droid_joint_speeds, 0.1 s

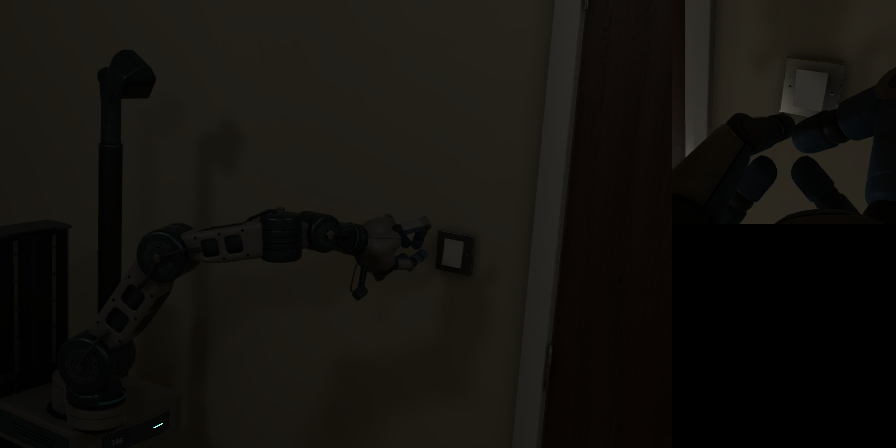R joints 32 -53 26 60 -53 17 -49, 629 350 1263, 29 93 -24, -71 38 59, 2, tips 0 0 158, 21 0 125, 0 21 125, -21 0 125. Torso joints 541. Camera 1541 -1212 1663, -57 80 -19, 81 59 5

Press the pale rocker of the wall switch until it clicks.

done
